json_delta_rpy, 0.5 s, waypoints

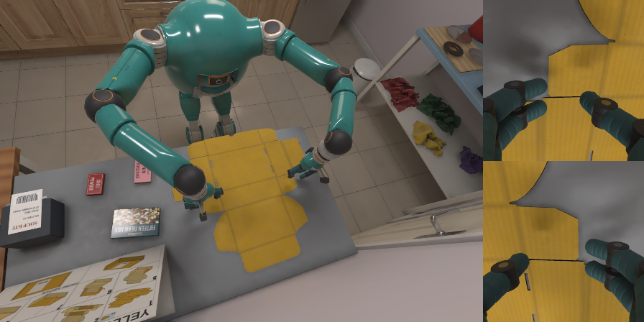R 627 -179 48, -1 15 -99, -1 -99 -15, 52, tips 0 -41 146, 12 28 147, -12 28 147. L 628 171 53, 0 -16 -99, 0 -99 16, 30, tips 0 24 146, 12 -23 147, -12 -23 147. Base. Camera 810 -226 798, -35 26 -90, 31 94 15

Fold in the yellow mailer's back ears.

{"right": {"position": {"x": 5.4, "y": -0.2, "z": -27.0}, "rotation": {"roll": -1.6, "pitch": -0.1, "yaw": 0.0}, "grip": 0.22, "thumb": {"thumb_x": 0.0, "thumb_y": 18.6, "thumb_z": -2.4}, "index": {"index_x": 0.0, "index_y": -12.0, "index_z": -2.1}, "middle": {"middle_x": 0.0, "middle_y": -12.0, "middle_z": -2.1}}, "left": {"position": {"x": 5.1, "y": 0.4, "z": -28.0}, "rotation": {"roll": 2.1, "pitch": 0.2, "yaw": 0.0}, "thumb": {"thumb_x": 0.0, "thumb_y": -0.1, "thumb_z": -0.7}, "index": {"index_x": 0.0, "index_y": 0.0, "index_z": -0.4}, "middle": {"middle_x": 0.0, "middle_y": 0.0, "middle_z": -0.4}}, "base": {"forward": 0.0, "left": -0.1, "turn_left": 0.0}}
